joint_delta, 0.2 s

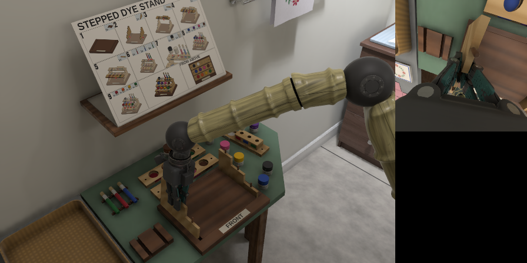R joints 149 10 25 92 -13 -58 -138, 773 -58 108, 3 19 -98, -33 -93 -19, 9. Torso joints 321. Base. Camera 315 522 976, 42 -65 -63, -86 -51 -4

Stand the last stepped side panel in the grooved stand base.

R501503496508500507497491 B500500500
